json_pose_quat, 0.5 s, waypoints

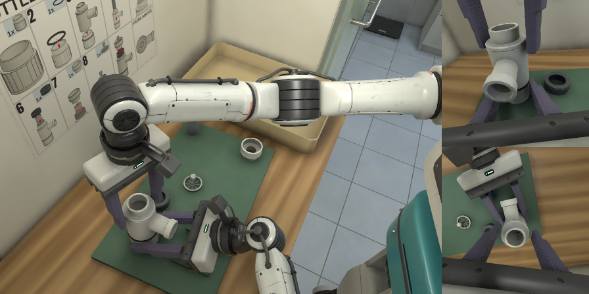R 596 -44 130, 1 0 -100, 56 83 0, 72. L 593 -44 31, 91 -6 -42, -6 -100 0, 58. Base. Camera 423 278 711, 7 -65 -75, -98 -18 7
{"right": {"position": [0.596, -0.044, 0.130], "rotation": [0.002, 0.293, 0.956, 0.001], "gripper": 0.072}, "left": {"position": [0.593, -0.044, 0.031], "rotation": [0.017, 0.842, -0.027, 0.539], "gripper": 0.058}, "base": [0.000, 0.000, 0.000]}

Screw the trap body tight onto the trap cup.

{"right": {"position": [0.595, -0.044, 0.130], "rotation": [0.002, -0.199, 0.980, 0.002]}, "left": {"position": [0.592, -0.044, 0.031], "rotation": [0.018, 0.842, -0.028, 0.539], "gripper": 0.048}}
